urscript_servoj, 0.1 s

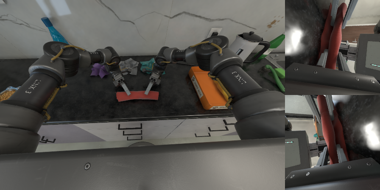R joints 89 9 -123 64 -51 80 85, 459 -46 36, -78 50 -39, 45 0 -90, 26. L joints 88 7 -121 59 -70 81 66, 460 61 37, -77 -50 -40, -46 0 89, 31. Torso joints 687. Base. Head -3 56. Camera 121 -4 521, 56 -3 -83, -5 -100 0
servoj([1.5543, 0.1562, -2.1384, 1.1162, -0.8958, 1.3956, 1.4825]) # right
rq_move(194) # right
servoj([1.5397, 0.1242, -2.1178, 1.0214, -1.2250, 1.4106, 1.1552]) # left
rq_move(184) # left
set_torso([0.687])
set_base([0.000, 0.000, 0.0000])
set_head([-0.0537, 0.9789])

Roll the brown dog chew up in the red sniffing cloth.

servoj([1.5546, 0.1572, -2.1381, 1.1177, -0.8956, 1.3936, 1.4816]) # right
rq_move(203) # right
servoj([1.5434, 0.1291, -2.1047, 1.0360, -1.2322, 1.3939, 1.1530]) # left
rq_move(161) # left
set_base([0.000, 0.000, -0.0001])
